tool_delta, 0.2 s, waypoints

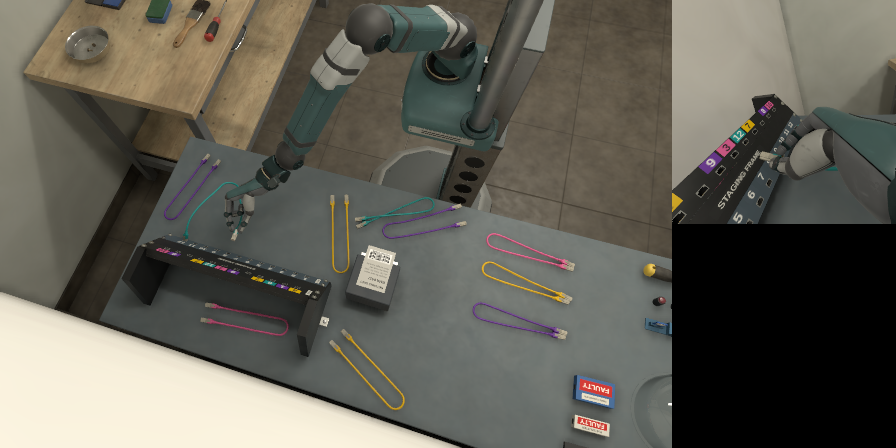R -316 1107 447, -18 55 -82, -97 2 23, 0, tips 16 37 124, 16 58 126, 7 45 63. Base. Camera 2090, -5 93 38, 100 5 0

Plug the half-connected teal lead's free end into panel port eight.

R499501501500500500500t500507498i501492498m500499499 B447500502
